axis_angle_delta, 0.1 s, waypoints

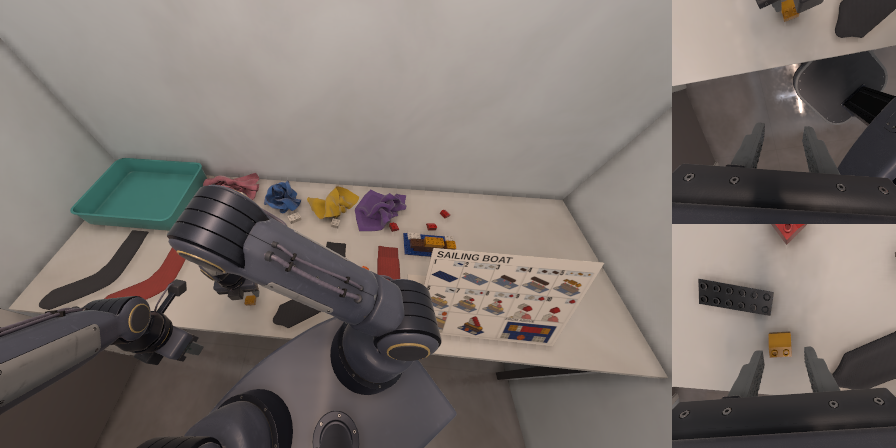R 402 58 62, 0 -1 -100, -45 -89 0, 46. L 293 200 201, 0 0 -100, -80 -60 0, 44. Base. Head -33 55. Camera 34 -37 811, 49 -31 -82, -54 -84 0

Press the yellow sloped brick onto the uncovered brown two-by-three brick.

right position: -0.2 0.9 -1.1; rotation: 0.18 -0.09 -0.98 1.2
left position: 0.0 0.0 0.0; rotation: 0.27 0.01 -0.96 0.3
base: 0.0 0.0 0.0
head: 0.9 0.1
